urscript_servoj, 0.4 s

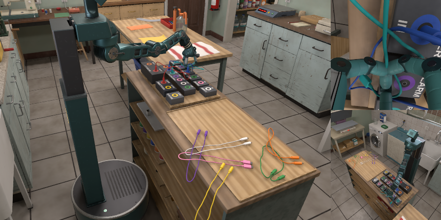R joints -25 71 31 -28 -74 -135, 688 225 931, -1 0 -100, -94 34 1, 0, tips 0 -5 135, 7 4 136, -8 5 137. Torso joints 584. Base. Camera -180 -1329 1717, 34 77 -54, 92 -40 1
servoj([-0.4296, 1.2383, 0.5493, -0.4832, -1.2887, -2.3500])
rq_move(255)
set_thumb([0.000, -0.005, 0.135])
set_index([0.007, 0.004, 0.136])
set_middle([-0.008, 0.005, 0.137])
set_torso([0.584])
set_base([0.000, 0.000, 0.0000])

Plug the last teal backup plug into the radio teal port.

servoj([-0.4314, 1.2531, 0.6276, -0.4739, -1.3706, -2.3929])
rq_move(252)
set_thumb([0.000, 0.006, 0.126])
set_index([-0.010, -0.006, 0.122])
set_middle([0.009, -0.005, 0.121])
set_base([0.000, 0.000, -0.0002])
